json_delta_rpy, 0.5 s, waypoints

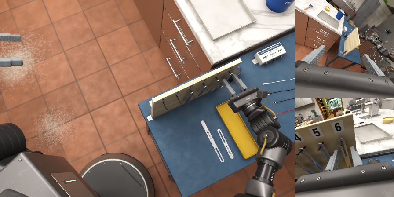R 745 -37 219, 33 91 -26, 94 -34 0, 34. L 264 477 444, 77 -51 -39, -36 -84 41, 110. Base. Camera 295 -36 1122, 19 19 -96, 70 -71 0

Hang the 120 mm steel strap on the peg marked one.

{"right": {"position": {"x": -32.6, "y": -23.6, "z": 5.3}}, "left": {"position": {"x": -0.1, "y": -0.4, "z": 0.2}}}
